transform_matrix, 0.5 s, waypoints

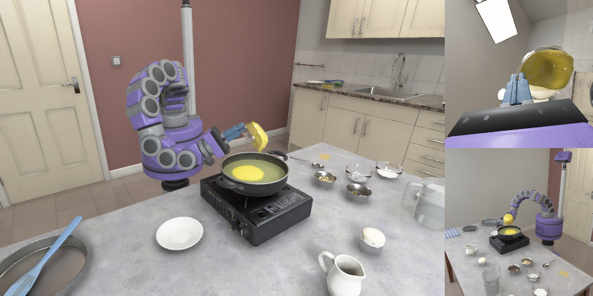R 593 23 320, 47 70 53, 31 44 -85, 4. Base. Camera 1213 -454 583, -77 50 -40, 54 84 0
matrix: 0.826 0.308 0.472 0.593 -0.564 0.436 0.701 0.023 0.010 -0.845 0.534 0.320; gripper: 0.004
base: 0.000 0.000 0.000

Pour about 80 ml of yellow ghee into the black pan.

matrix: 0.826 0.309 0.470 0.594 -0.563 0.438 0.701 0.022 0.011 -0.844 0.536 0.321; gripper: 0.000
